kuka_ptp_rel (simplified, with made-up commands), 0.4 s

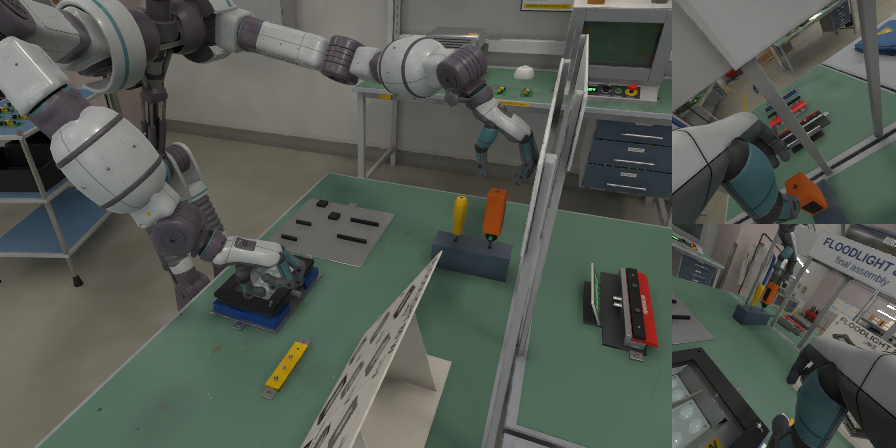R joints -44 130 9 103 103 20 4, 683 -371 904, 21 17 -96, 85 46 26, 32, tips 23 22 137, 24 94 138, 9 54 93. L joints 93 8 -59 43 38 -68 38, 1025 51 1073, 1 0 -100, -99 -10 -1, 52, tips 21 -22 153, 33 -94 155, 9 -94 154. Torso joints 523. Base. Camera 1210 -995 1550, -44 73 -51, 87 50 -3

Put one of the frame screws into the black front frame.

R: PTP_REL {A1 2.76, A2 10.25, A3 -6.55, A4 4.11, A5 29.92, A6 5.11, A7 -13.62}
R: GRIP(32.4)
L: PTP_REL {A1 0.05, A2 0.09, A3 -0.11, A4 0.67, A5 -0.19, A6 -0.41, A7 0.41}
L: GRIP(52.4)
